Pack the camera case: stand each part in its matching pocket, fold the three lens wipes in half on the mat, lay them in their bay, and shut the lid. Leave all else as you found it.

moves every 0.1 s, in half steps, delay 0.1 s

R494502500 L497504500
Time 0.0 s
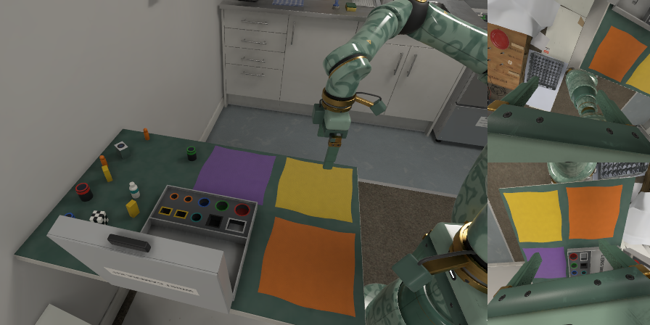C543 R546622388499600500493500400110e588562443 L559605285500600499506501600110e596570230

R498500509500504500500
R501500523500512500500 L494502500
R507498544500520500500
R511496560501526501500
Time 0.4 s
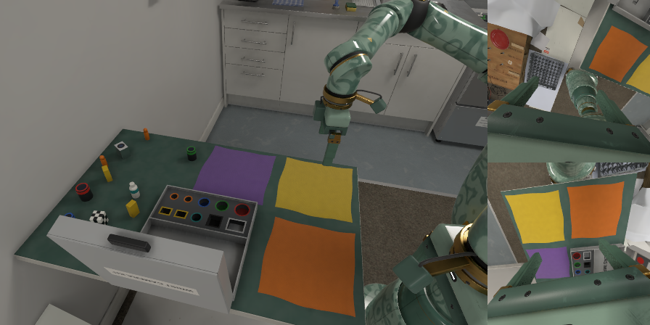C543 R547622393498600500485500401110e590561447 L559605285500600500507500600110e596570230

R514494569501532501500
R516494573501534501500
R516494573501534501500
R514494571503532500500
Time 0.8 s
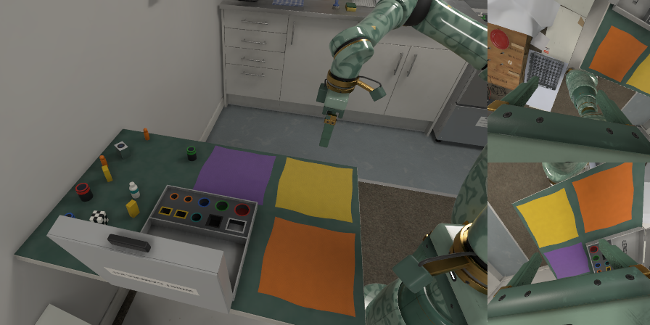C543 R551620407497600501464500407110e597561456 L559605285500600500507500600110e596570230

R514494571503532500500
R514496571503532500500
R516494573501532501500
R516494573501532501500
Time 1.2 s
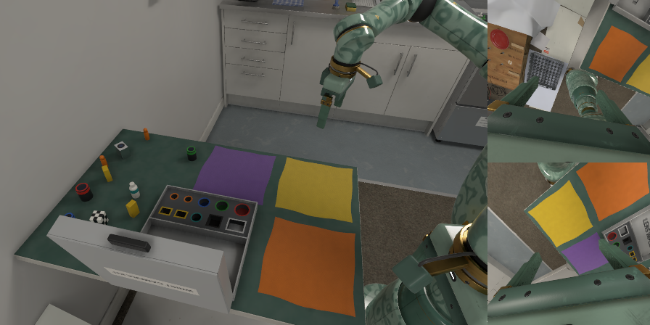C543 R555618423496600504442501418110e606561466 L559605285500600500507500600110e596570230

R516494573501534501500
R514494571503534500500
R514494571503532500500
R514496571501532501500
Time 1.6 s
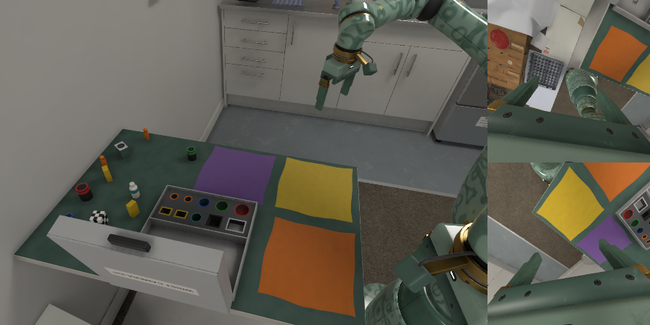C543 R560616438496600505424501436110e616563473 L559605285500600499507500600110e596570230

R514494571501532501500
R516494573503534500500
R512496564503530500500
R507496549503522500500
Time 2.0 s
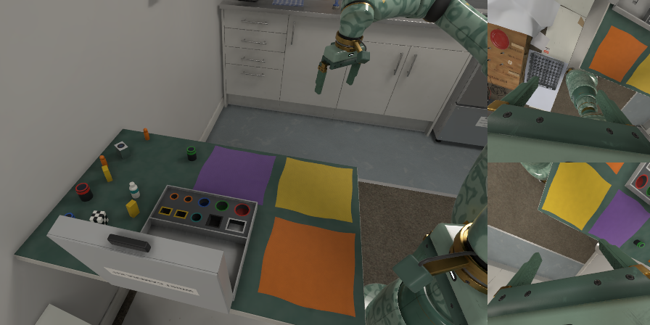C543 R564615454496600507410500456110e626565479 L559605285500600499507501600110e596570230

R503498530503512500500
hold
hold
R494502500
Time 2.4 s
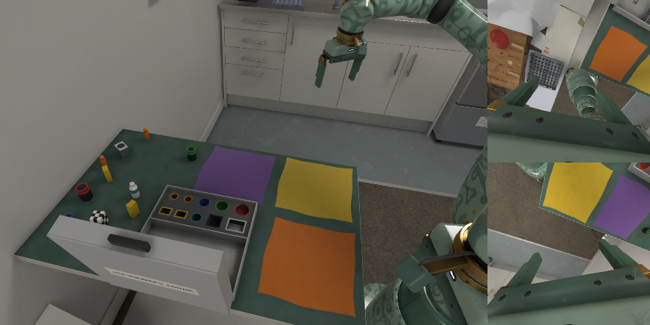C543 R566614459497600508407500464110e629566481 L559605285500600499507501600110e596570230

R494502500500500500500
hold
B499498501
B499495503
B498491505
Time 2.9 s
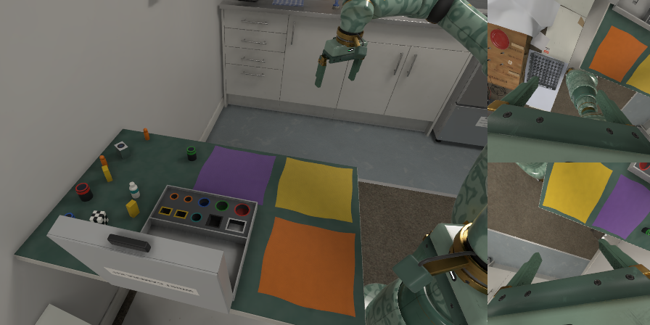C543 R565614459496600508407500463110e629566481 L559605285500600499506500600110e596570231

B496487506
B495483508
B495480510
B494477512
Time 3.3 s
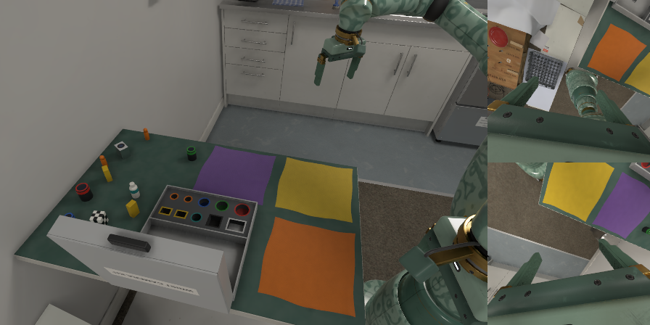C543 R565614463496600508408500462110e629566485 L562605289500600499505500600110e600570235

R495504503 B493474513
B493471515
B492468516
B491465518
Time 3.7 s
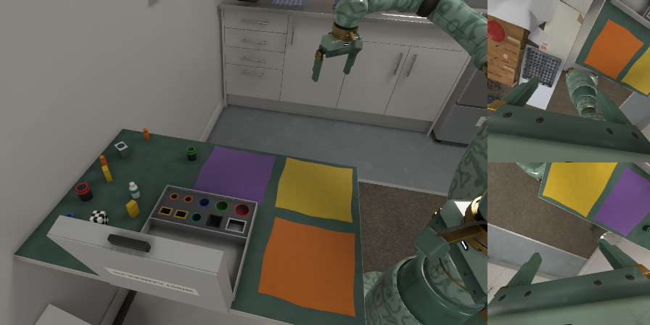C543 R564614470496600508409500458110e627566495 L567605296500600499501501600110e608570243

B491462519
B490461520
B489460521
B489456522
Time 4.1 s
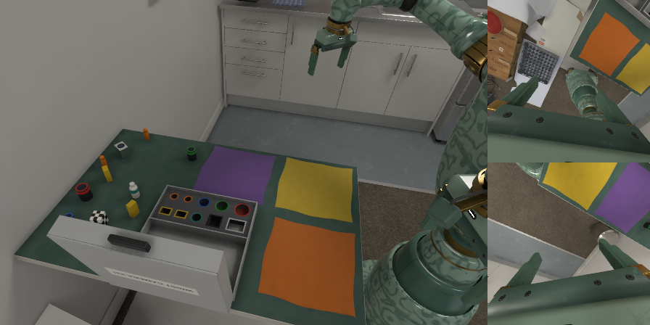C543 R563614479495600508412500453110e624565508 L576605306500600500495500600110e623571253

B488453523
B488453523
B488452524
B488451525
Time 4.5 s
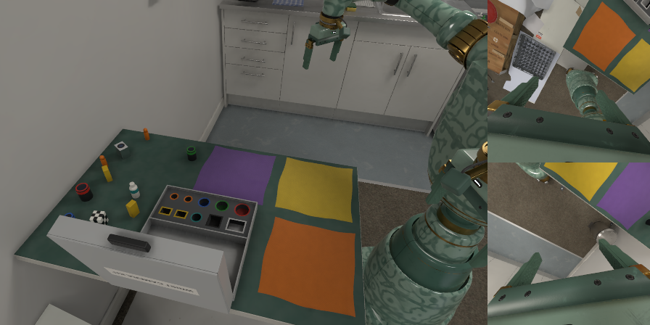C543 R559615493495600507415500447110e619565525 L585605321500600499488501599110e636571270

B488450525
B488450525
B487450525
B487450525
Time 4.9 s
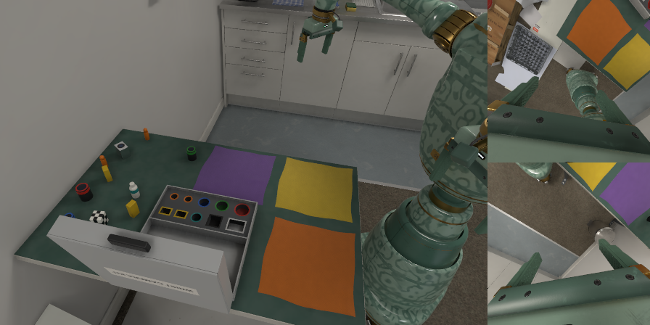C543 R555614506495600507419500441110e612565542 L593605336500600499481501598110e648571289

B488451524
B488452524
B488452524
B489455523
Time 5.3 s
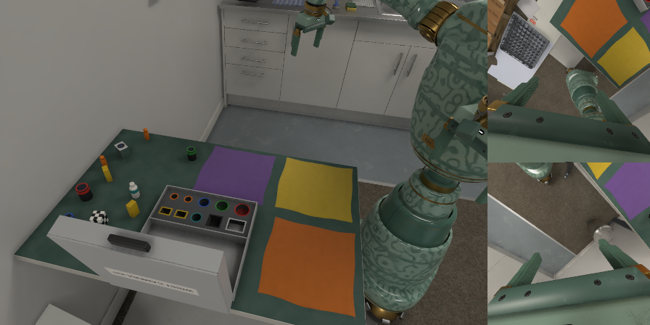C543 R550614518494600507424500435110e604565559 L601605351500600499473501596110e659571310

B490457523
B489457521
B489458520
B490461519
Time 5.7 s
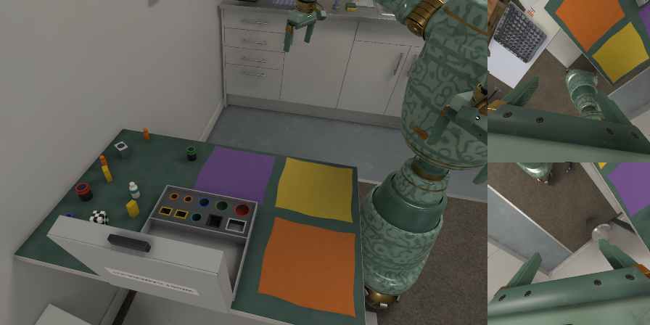C543 R544615529494600506429500430110e598567576 L606605366500600500467501594110e666569329

B491465518
B491468517
B492470515
B493472514
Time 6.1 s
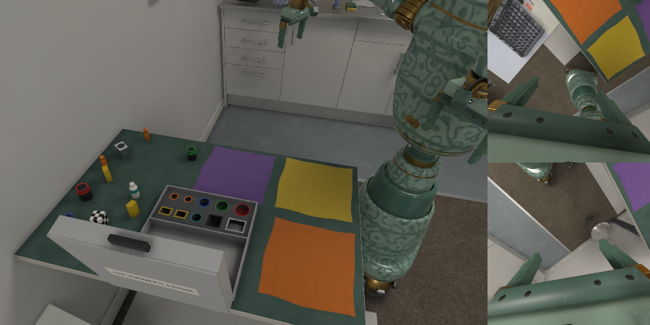C543 R539615536493600506433500426110e590567588 L610606377501600500462500592110e671569345

B494476512
B495480510
B495483509
B496486507
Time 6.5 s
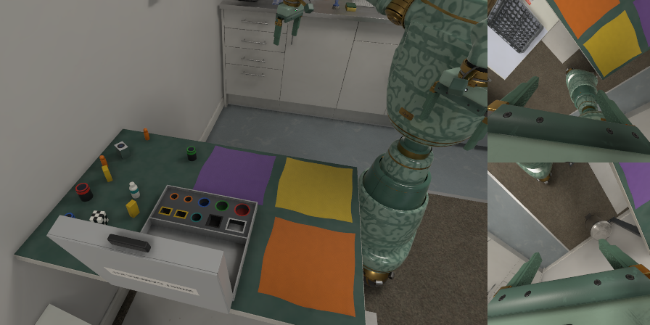C543 R535615543493600506436500424110e585567595 L612606386501600500458501591110e675569356

B497490505
B498494503
hold
hold
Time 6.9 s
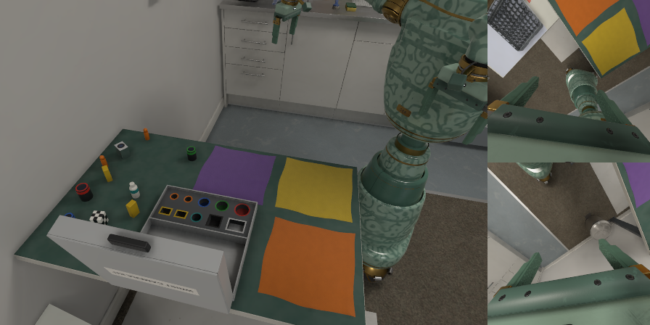C543 R533615546493600505437500423110e582567599 L613605391501600500457501590110e676569361

hold
hold
hold
B501497503
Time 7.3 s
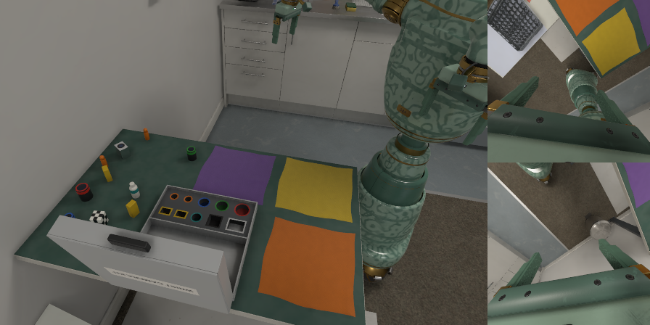C543 R533615545493600506437500422110e582567599 L613606390500600500457500590110e676569361

B503491509
B506483516
B509476523
B512470529
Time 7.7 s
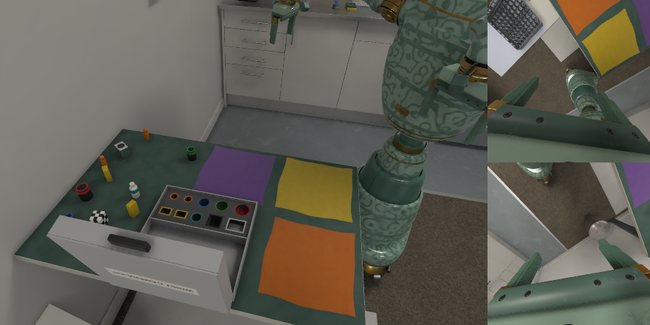C543 R530614544493600506439500421110e576567599 L613606391500600500454500589110e677569364

B514464535
B516457541
B519452547
B521448551
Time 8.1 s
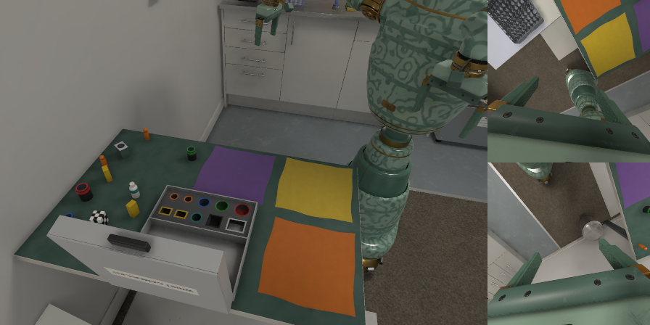C543 R513614540492600505447500415110e554567600 L612606397500600500445500584110e678569376

B523443555
B525439558
B526436562
B527435563
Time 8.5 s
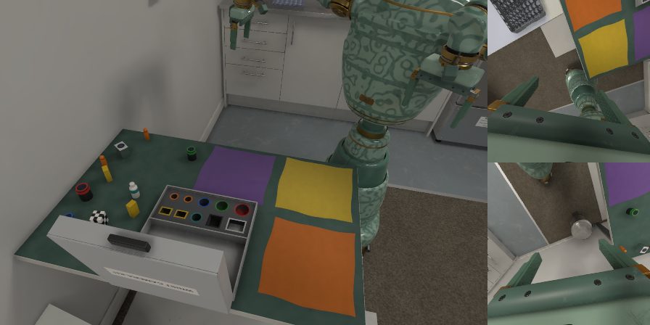C543 R488614530492600503462500407110e519567595 L609606405500600500432500574110e678569395

B527434564
B527434564
B528434564
B527436563
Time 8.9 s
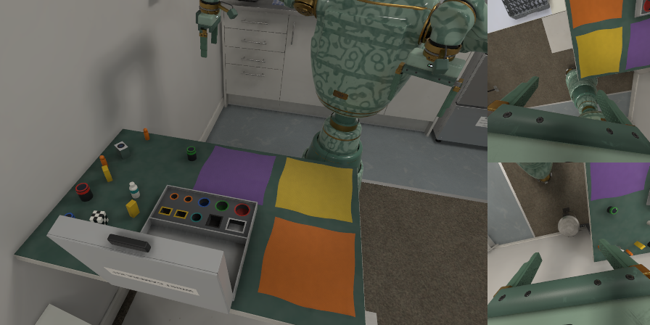C543 R461615513491600502481500402110e479567583 L604606414500600500419500559110e674569417

B525438560
B524440558
B523444555
B521448550
